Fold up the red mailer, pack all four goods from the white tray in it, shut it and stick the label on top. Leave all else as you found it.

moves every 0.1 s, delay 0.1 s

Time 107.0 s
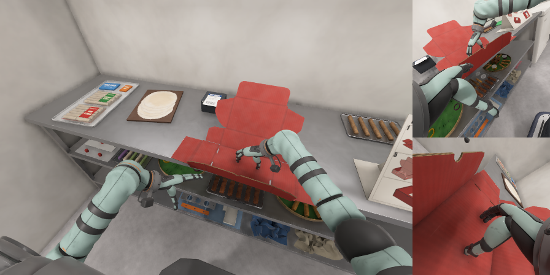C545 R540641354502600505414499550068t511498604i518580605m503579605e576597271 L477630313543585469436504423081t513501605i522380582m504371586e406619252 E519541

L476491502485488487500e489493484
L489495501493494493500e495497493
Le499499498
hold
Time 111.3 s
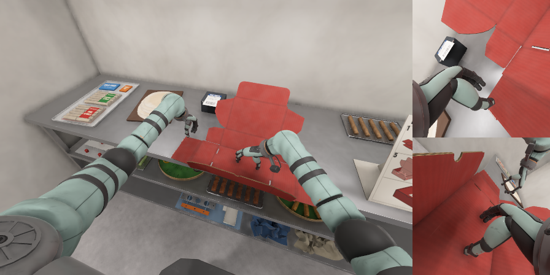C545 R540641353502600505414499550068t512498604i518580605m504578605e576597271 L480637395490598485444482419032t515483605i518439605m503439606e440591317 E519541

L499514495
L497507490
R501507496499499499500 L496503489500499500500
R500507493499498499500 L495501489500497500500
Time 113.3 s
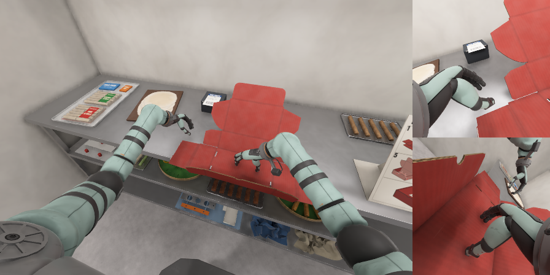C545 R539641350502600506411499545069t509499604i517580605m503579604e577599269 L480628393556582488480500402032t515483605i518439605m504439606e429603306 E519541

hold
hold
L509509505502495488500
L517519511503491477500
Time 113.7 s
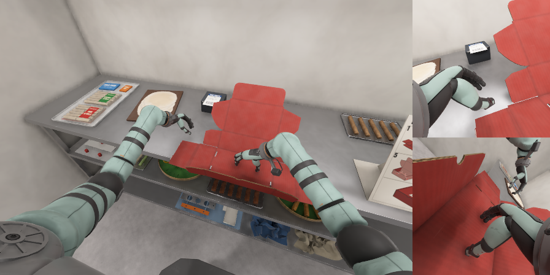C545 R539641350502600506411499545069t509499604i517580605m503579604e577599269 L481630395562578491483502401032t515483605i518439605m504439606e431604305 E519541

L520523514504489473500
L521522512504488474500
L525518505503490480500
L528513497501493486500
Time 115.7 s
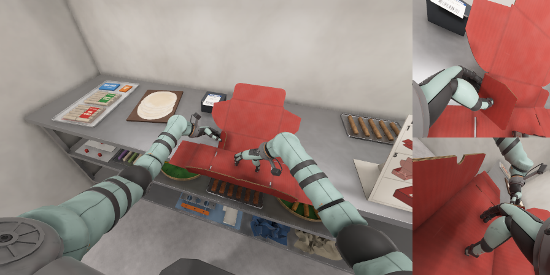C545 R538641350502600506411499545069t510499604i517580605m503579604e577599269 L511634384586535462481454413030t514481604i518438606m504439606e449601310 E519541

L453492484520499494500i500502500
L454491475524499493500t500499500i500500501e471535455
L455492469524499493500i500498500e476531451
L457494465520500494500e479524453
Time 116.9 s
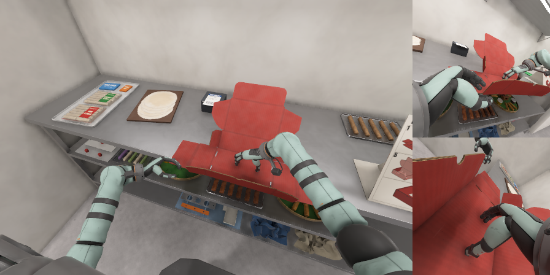C545 R539641350502600506411499545069t510498604i517580605m503579604e577599269 L472634337591534475469513406028t514479604i518439606m504439606e423626254 E519541

L532508505503503499500e509502510
L523502519
L520499522m499500499
L523499519
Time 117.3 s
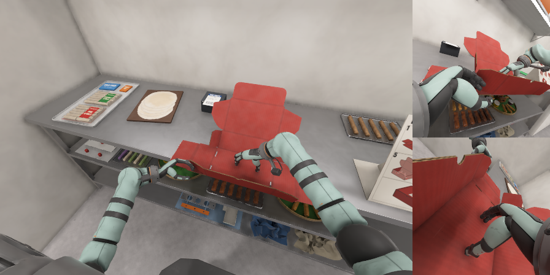C545 R539641350502600506411499545069t510498604i517580605m503579604e577599269 L483636341590534473467516407028t514479604i518439606m504439606e426626258 E519541

L527498509m498499499
L530497499e505501502
L530496492i500498500m500500501e499500497
L528495488i500497500m501500501e498500495
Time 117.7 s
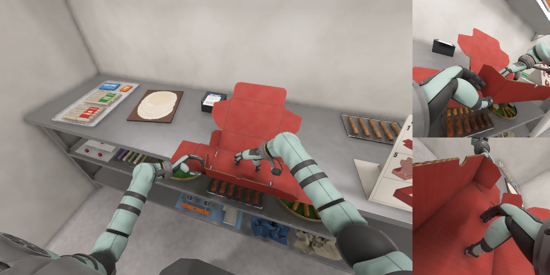C545 R539641350502600506411499545069t510498604i517580605m503579604e577599269 L495636344590534473467515407028t514479604i518440605m502439604e431626264 E519541

L529492487e502501495
L525490490e500501499
L500492499i501501500e485497504
L473496507i501503500m501501500e476493506
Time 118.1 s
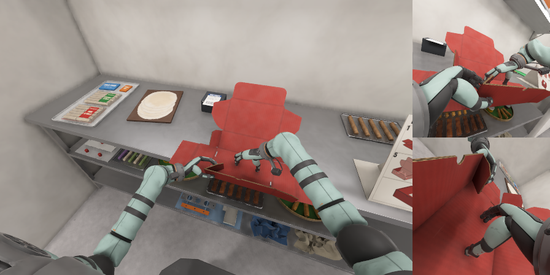C545 R539641350502600506411499545069t510498604i517580605m503579604e577599269 L505633340590534473467516407030t514480604i518437605m503439605e430626262 E519541

L458498509i500505500
L454500507t500498500i500506500
L452502503i499501500
L451502501499498500500i500499500m500499500
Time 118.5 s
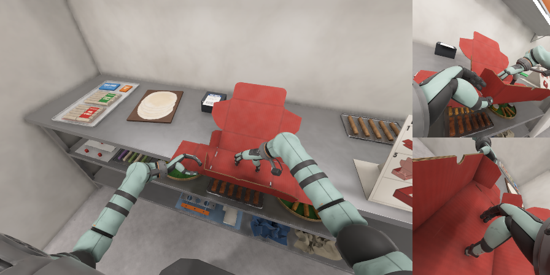C545 R539641350502600506411499545069t510498604i517580605m503579604e577599269 L484633343590534474467516407025t514479604i518442605m504440605e417622263 E519541

L452502500496489503500i500497500
L454503499493480507500i500498500e481495469
L456504499491476508500
L459503500492476507500
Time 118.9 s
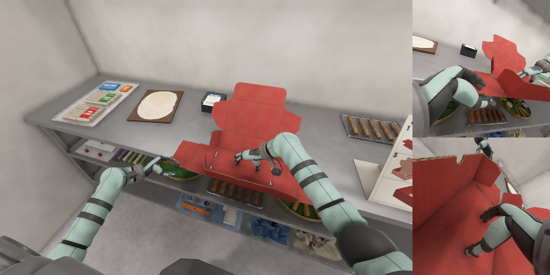C545 R539641350502600506411499545069t510498604i517580605m503579604e577599269 L463635344591540493491505401027t514478604i518439605m504439605e408619252 E519541

L475501500495485504500
hold
L501499501500499501500
hold
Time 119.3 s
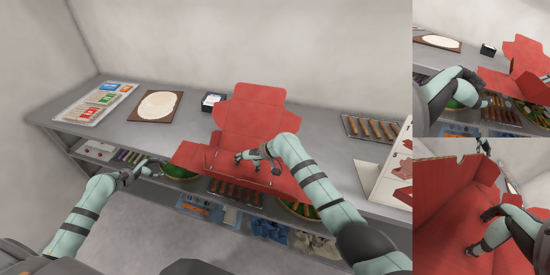C545 R539641350502600506411499545069t510498604i517580605m503579604e577599269 L456636345590544504504500400027t514478604i518439605m504439605e405618248 E519541

L501499500
L501503500500499500500
L501521501500495500500
L503537504500492500500
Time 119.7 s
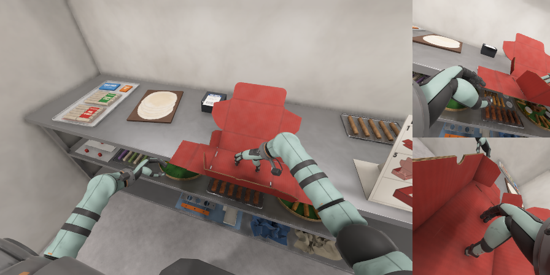C545 R539641350502600506411499545069t510498604i517580605m503579604e577599269 L456640345590544507508500400027t514478604i518439605m504438605e408620247 E519541

L511532512500493500500
L518518520
L519503522e515506520
L517492518
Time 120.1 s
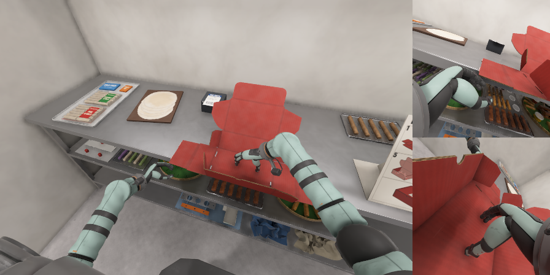C545 R539641350502600506411499545069t510498604i517580605m503579604e577599269 L462649351589543512513500401027t514478604i518439605m504438605e415623250 E519541

L512481511
L507472504500501501500
L507464503501505502500m500498501
L510460503502509504500m499495501
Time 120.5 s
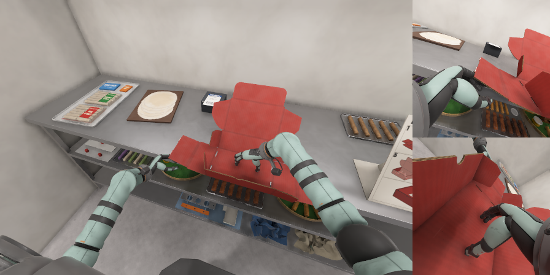C545 R539641350502600506411499545069t510498604i517580605m503579604e577599270 L467638356589545510511501401027t514478604i518439605m504439605e414622257 E519541

L513461501504516506500m500499500e482488525
L516463498506522508500
L521464497507524508500
L526467498506524508500m500501500
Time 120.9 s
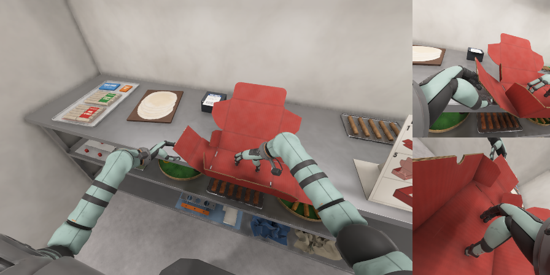C545 R539641350502600506411499545069t510498604i517580605m503579604e577599269 L474623355583554489481508402027t514478604i518439605m504438605e407616270 E519541

L531471500504521506500i500499500
L536475501503517503500
L538480498503515504500i501497500
L537486494504514505500e516493528
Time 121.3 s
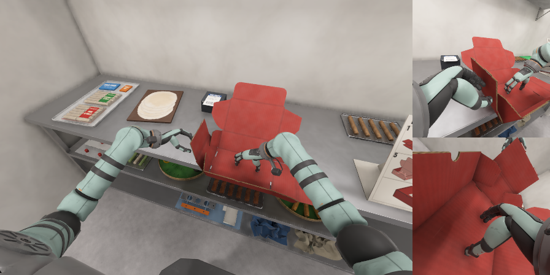C545 R539641350502600506411499545069t510498604i517580605m503579605e577599269 L488612354573562470454511412027t514478604i517439605m504439605e408609287 E519541

L536490492505513506500i501497500e518495523
L530492492505512506500e516494521
L502493500503507504500i500499500
L473493509501503502500i500501501
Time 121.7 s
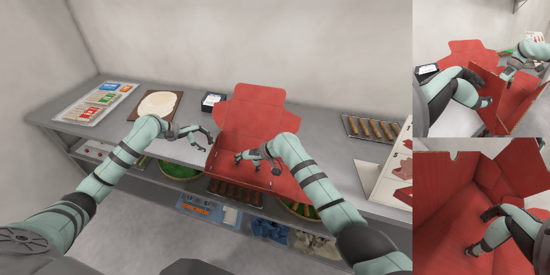C545 R538641350502600505411499545069t510498604i517580605m503579604e577599269 L497609351562570463440512421028t514478604i518437605m504439605e413606295 E519541

L459492514501503502500i499502501
L457492516503506504500i499504501
L458492518505514510500i499504500
L461492517507519514500i500503499e496470525
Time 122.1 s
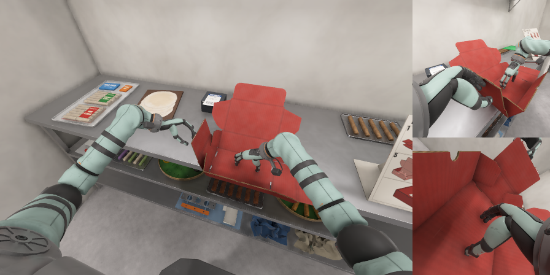C545 R539641350502600506411499545069t510498604i517580605m503579605e577599269 L478607358551576460430510430026t514478604i517441606m504439605e406597299 E519541

L476494510505513509500i500499499e500481516
L493497503
L500499500
L501499500500500501500i500498500
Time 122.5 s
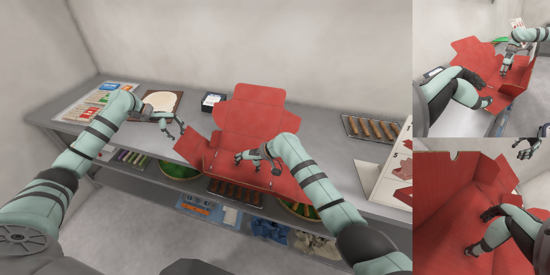C545 R539641350502600506411499545069t510498604i517580605m503579605e577599269 L471606361541581458422508438026t514478604i517440605m504439605e405592303 E519541

hold
R504504497 L505499500501501501500t499506501i500498500m500498500
R511489495 L523498501507509505500t499512501i500493500m500493500
R520472493499501500500 L542496502513517509500t499517500i500487500m500487500
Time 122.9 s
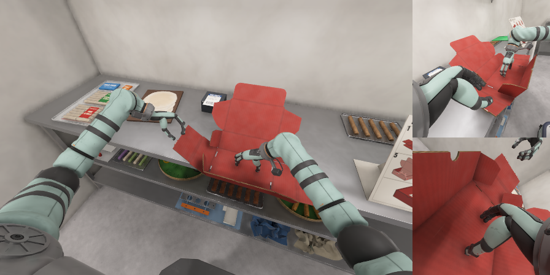C545 R540641349502600505411500545068t511499604i518580605m503579605e578599268 L473606361538583459420507441030t513480604i517438605m504438606e406592303 E519541

R526464492497504503500t501500500i500501500m500501500 L552494502516521511500t499518500i500483500m500484500
R528468490495509506500i500501500 L553494501516522511500
R527475490492515510500 L551496498516521510500t500508500
R526480491489520513500 L550499495516520508500e546496516
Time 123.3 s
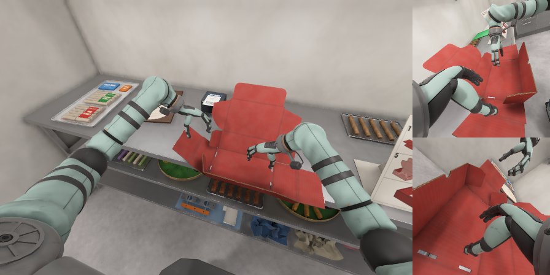C545 R551627345494600498418496557068t512499604i518580605m503580605e588597264 L497605362509596474403503475066t512500605i517421605m503422606e425586316 E519541

R526483491487522514500 L550505490516520505500m500499500
R527485490487522515500 L550511485516520501500
R527485490488522515500 L548515483516520500500
R527485490488523515500 L543520483515519500500
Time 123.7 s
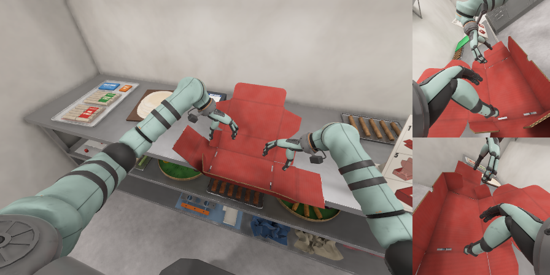C545 R562620341469594486443493582068t512499604i518580605m503580605e597597258 L518610358500600496400500506068t513501605i517420605m503421606e443589318 E519541

R527489491488523515500 L530529487510512499500
R527492492489522515500 L515538493504504499500
R525496494494523515500 L504543497
R524501496499524514500 L500544498
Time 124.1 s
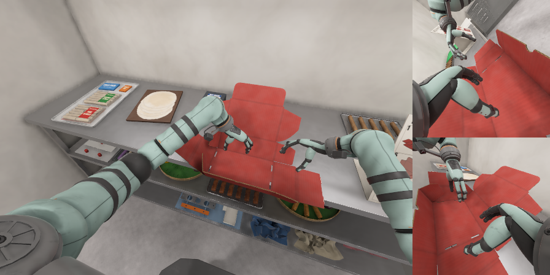C545 R572616338446583487472497596068t512499604i518580605m503580605e602598252 L527624355501600505401500517068t513501605i517420605m503421606e449594315 E519541

R524505497503525513500e497522472 L498539499
R524508498505526513500e491525472 L498532499501500500500
R524511499505526513500e487524474 L499523499
R523512500505526512500 L499516499
